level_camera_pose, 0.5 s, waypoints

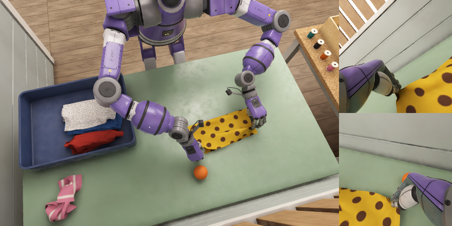R 150 998 222, 38 88 30, 24 22 -95, 0, tips 13 43 124, 20 50 125, 3 48 126, -13 47 121. L 396 989 330, 21 87 -45, -32 50 81, 0, tips 13 -47 123, 23 -50 126, 3 -50 127, -12 -47 121. Base. Camera 1040, 1 93 37, 100 -1 0
R538749305538588530524522405000t500500500i500500500m500500500r500500500 L599747333521587455468550581000t500500500i500500500m500500500r500500500 B500500500

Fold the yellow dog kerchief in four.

R538752305543588521526510404000t505525488i499484493m502491495 L600751335518589458467546583000t505475487i496518492m502511494 B500499500
